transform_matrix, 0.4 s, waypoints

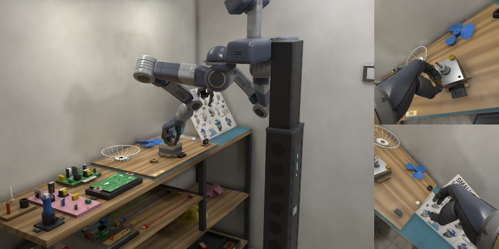R 406 -236 1042, 0 0 -100, 98 21 0, 29, tips 15 25 124, 24 69 125, 6 69 125, -10 41 66, -21 39 59. L 404 81 910, -1 0 -100, -98 -20 1, 11, tips 16 -34 123, 23 -61 124, 6 -60 124, -10 -40 60, -21 -40 55. Base. Camera -680 1646 1476, 52 -82 -24, -85 -53 -2
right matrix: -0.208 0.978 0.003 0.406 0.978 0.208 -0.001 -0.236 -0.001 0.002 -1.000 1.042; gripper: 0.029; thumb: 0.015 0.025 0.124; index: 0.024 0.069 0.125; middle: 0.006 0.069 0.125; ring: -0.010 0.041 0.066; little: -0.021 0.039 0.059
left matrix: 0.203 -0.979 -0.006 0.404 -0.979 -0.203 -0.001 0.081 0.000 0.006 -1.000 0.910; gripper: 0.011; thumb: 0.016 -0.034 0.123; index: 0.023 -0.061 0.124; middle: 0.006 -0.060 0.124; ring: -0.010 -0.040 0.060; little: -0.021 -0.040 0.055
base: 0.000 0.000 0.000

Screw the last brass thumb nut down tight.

right matrix: -0.208 0.978 0.003 0.406 0.978 0.208 -0.001 -0.236 -0.001 0.003 -1.000 1.042; index: 0.024 0.068 0.126; ring: -0.010 0.041 0.065; little: -0.022 0.039 0.060
left matrix: -0.120 -0.993 -0.007 0.405 -0.993 0.120 0.001 0.082 0.000 0.007 -1.000 0.910; gripper: 0.000; thumb: 0.016 -0.051 0.118; index: 0.022 -0.054 0.122; middle: 0.005 -0.053 0.121; ring: -0.010 -0.040 0.057; little: -0.021 -0.040 0.052
